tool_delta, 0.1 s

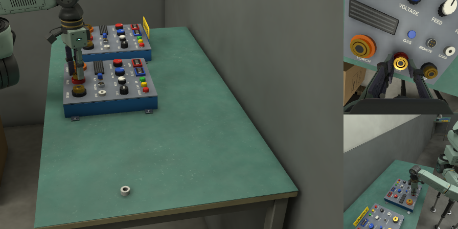R -291 578 1200, 0 100 0, 55 0 -84, 32. Base. Camera 664, 0 52 85, 100 -1 0

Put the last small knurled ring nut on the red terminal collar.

R499500502500500527468 B500500500
